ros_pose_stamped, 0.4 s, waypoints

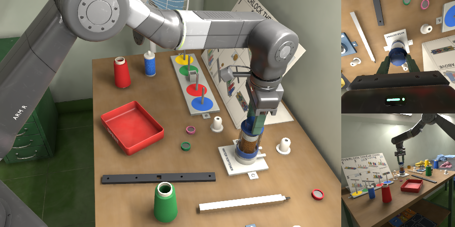R 648 -355 146, 0 0 -100, 76 65 0, 46. Base. Camera 75 -550 703, 57 46 -68, 63 -78 -1
pose: {position: {x: 0.6482, y: -0.3552, z: 0.1460}, orientation: {x: -0.420, y: -0.908, z: -0.001, w: 0.002}}
gripper: {position: 0.0460}
base: {forward: 0.0000, left: 0.0000, turn_left: 0.000}

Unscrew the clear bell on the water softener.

pose: {position: {x: 0.6479, y: -0.3550, z: 0.1461}, orientation: {x: -0.419, y: -0.908, z: -0.001, w: 0.002}}
gripper: {position: 0.0235}
base: {forward: -0.0003, left: 0.0001, turn_left: 0.000}
